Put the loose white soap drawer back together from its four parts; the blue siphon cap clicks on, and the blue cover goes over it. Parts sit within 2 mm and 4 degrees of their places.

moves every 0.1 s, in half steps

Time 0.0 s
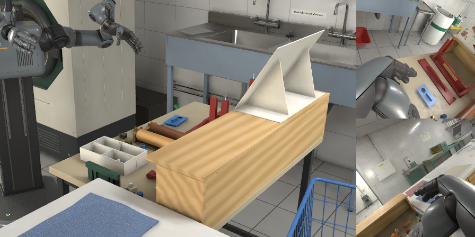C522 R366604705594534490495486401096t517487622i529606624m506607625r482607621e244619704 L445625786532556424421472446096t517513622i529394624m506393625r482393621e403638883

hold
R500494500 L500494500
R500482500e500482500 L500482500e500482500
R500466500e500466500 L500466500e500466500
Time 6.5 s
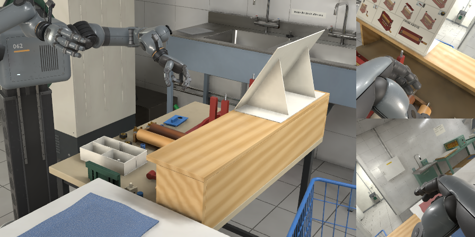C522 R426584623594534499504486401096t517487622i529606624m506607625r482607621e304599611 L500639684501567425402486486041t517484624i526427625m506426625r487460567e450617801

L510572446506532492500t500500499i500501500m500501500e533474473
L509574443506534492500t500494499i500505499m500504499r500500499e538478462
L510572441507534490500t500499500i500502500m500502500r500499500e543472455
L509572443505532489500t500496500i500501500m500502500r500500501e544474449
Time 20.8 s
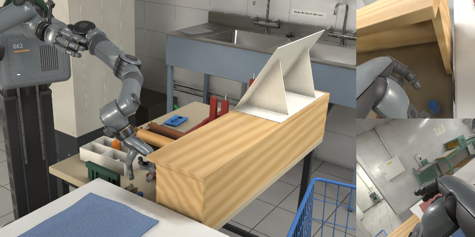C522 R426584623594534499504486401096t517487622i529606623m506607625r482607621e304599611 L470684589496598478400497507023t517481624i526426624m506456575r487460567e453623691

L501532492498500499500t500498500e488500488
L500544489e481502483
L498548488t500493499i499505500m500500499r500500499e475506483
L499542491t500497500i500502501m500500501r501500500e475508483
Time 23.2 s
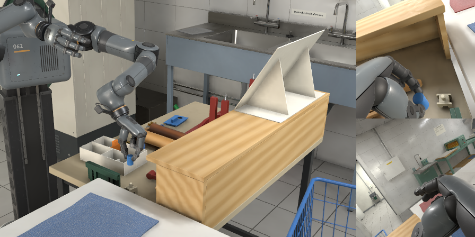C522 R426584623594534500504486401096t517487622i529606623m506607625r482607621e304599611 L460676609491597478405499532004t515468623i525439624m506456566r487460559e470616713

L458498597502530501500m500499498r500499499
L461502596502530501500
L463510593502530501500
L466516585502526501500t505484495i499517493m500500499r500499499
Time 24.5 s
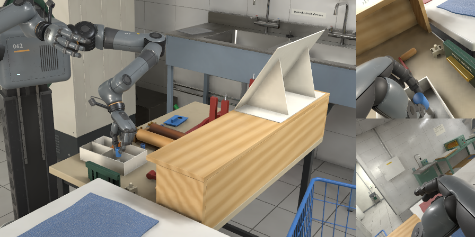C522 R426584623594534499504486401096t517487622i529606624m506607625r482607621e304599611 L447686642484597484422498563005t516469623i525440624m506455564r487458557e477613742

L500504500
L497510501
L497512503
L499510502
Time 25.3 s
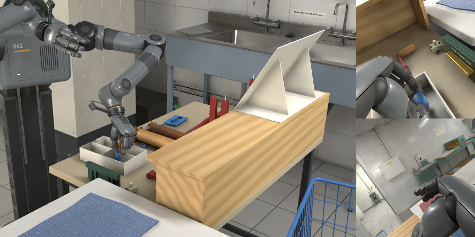C522 R426584623594534499504486401096t517487622i529606624m506607625r482607621e304599611 L447690643484597484422498563005t516469623i525440624m506455564r487458557e477615742

L497510501
L497510501t506484495r500499500
L500512500
L502512501
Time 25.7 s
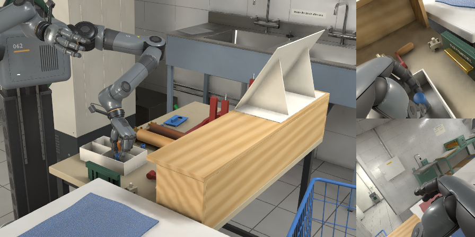C522 R426584623594534499504486401096t517487622i529606624m506607625r482607621e304599611 L447692643484597484422498563005t517469623i525440624m506455564r486457557e477616741

L500512500
L500512500
L499512502
L499510502
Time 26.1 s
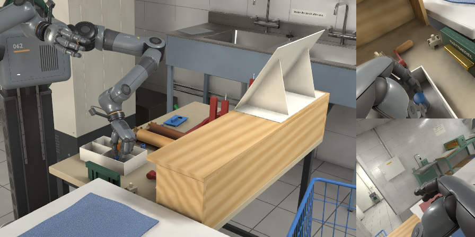C522 R426584623594534499504486401096t517487622i529606623m506607625r482607621e304599611 L447695643484597484422498563005t518469623i525439624m506455564r486457557e476617741

L500510500
L500510500
L500500500
hold
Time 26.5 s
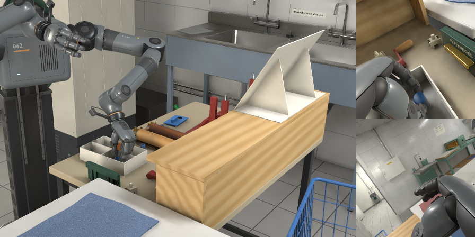C522 R426584623594534499504486401096t517487622i529606624m506607625r482607621e304599611 L447695643484597483422498563005t518469623i525440624m506455564r486457557e476618741

hold
hold
Lt503483495i499516494
hold
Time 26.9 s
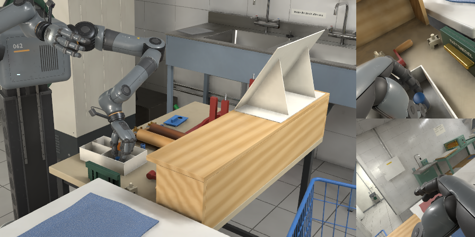C522 R426584623594534499504486401096t517487622i529606624m506607625r482607621e304599611 L447695643484597483422498563005t518469623i525440624m506455564r486457557e476618741

Lt502486496i499514495
Lt501494498i499506498
Lt501500500i500499500
Lt501501500
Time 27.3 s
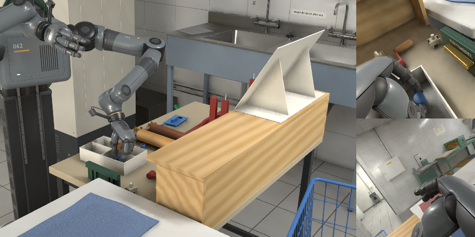C522 R426584623594534499504486401096t517487622i529606624m506607625r482607621e304599611 L447695643484597483422498563007t517470623i525438625m506455564r486457557e476618741

Lt501502500i500499500
Lt500502500i500498500
Lt500502500
hold
Li500498500m500501504r500501504
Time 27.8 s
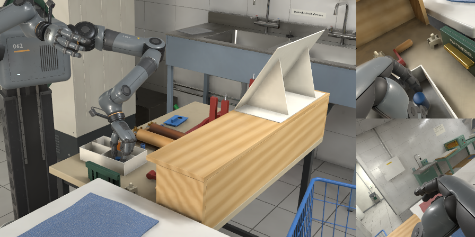C522 R426584623594534499504486401096t517487622i529606624m506607625r482607621e304599611 L447696643484597484422498563011t518473623i525436625m506455564r486457557e476618741

L498490499m500501507r500501505
L497480501t499499500i500500501m500501511r500502509
L498472504t500497500i500503500m500500508
L495472507t499500500i500501500r500501505
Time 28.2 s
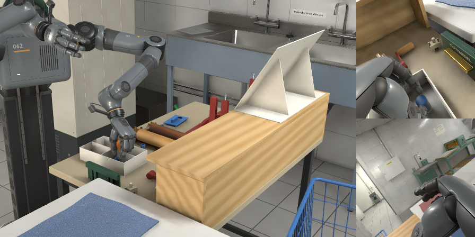C522 R426584623594534499504486401096t517487622i529606624m506607625r482607621e304599611 L446691643484597483422498562008t517471623i525436625m506457574r487459566e477616742

L490484513t500500501
L482498521
L486510518
L494520508t500499500
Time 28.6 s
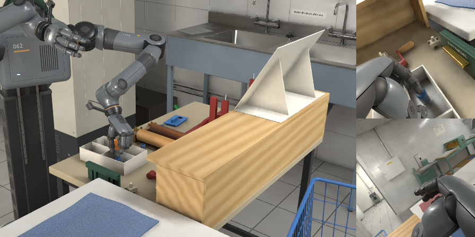C522 R426584623594534499504486401096t517487622i529606623m506607625r482607621e304599611 L444691646484597483422498563010t517472624i525436625m506456575r487460567e477615743

L497524501
L498532504
L497536503
L496540505
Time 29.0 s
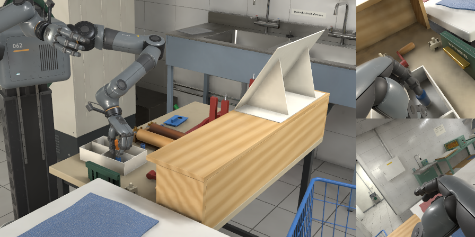C522 R426584624594534499504486401096t517487622i529606624m506607625r482607621e304599611 L444692646486597480422501562008t517471624i525439623m506456575r487460567e477616743

L495540507507500503500i500496502
hold
Li501494503
hold
L495538507t500503500i501490504
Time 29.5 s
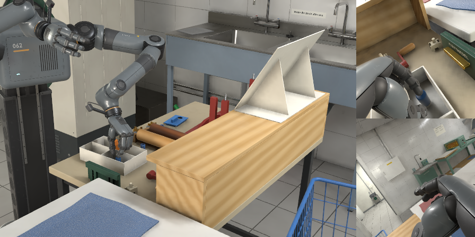C522 R425584624594534499504486401096t517487622i529606623m506607625r482607621e304599611 L444692646486597480422502562007t517471624i525439623m506456575r487460567e476616743

L495520507t500505500i501487504
L496498505i501485504
L506496492i501487502
L518500477i501489501
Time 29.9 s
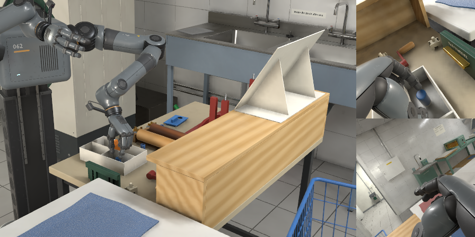C522 R426584623594534499504486401096t517487622i529606623m506607625r482607621e304599611 L445691645485597483422498562019t517476624i526425627m506456575r487460567e477615743

L515508480i500501499
L508516491i500506499
L503518497i499508498
L500518500
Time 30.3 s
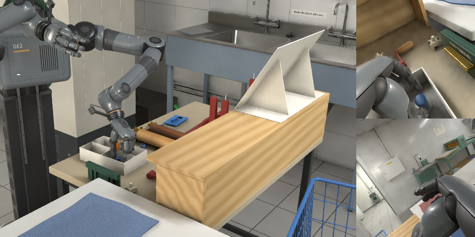C522 R426584623594534499504486401096t517487622i529606623m506607625r482607621e304599611 L447694643484597484422498562017t517476624i526430625m506456575r487460567e476617741

L500512500
hold
hold
Lt500495500i500504500
hold
